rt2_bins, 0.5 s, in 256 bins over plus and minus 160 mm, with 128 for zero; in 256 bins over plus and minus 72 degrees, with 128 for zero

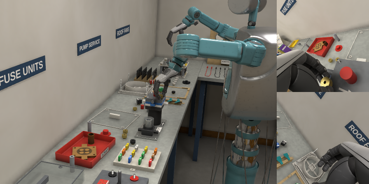R 473 -340 345, 1 0 -100, 97 26 0, 36, tips 14 21 124, 24 72 125, 6 73 125. L 453 199 180, 5 -1 -100, -57 -82 -2, 16, tips 15 -30 124, 23 -61 125, 6 -62 125. Base. Camera 190 1695 699, 23 -92 -32, -97 -26 4

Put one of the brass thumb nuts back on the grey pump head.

0 128 128 128 128 128 128 159 128 128 128 128 128 128 128 128 128 127 127 128 132 130 22 252 128 128 128 128 128 128 128 128 128 128 128 128
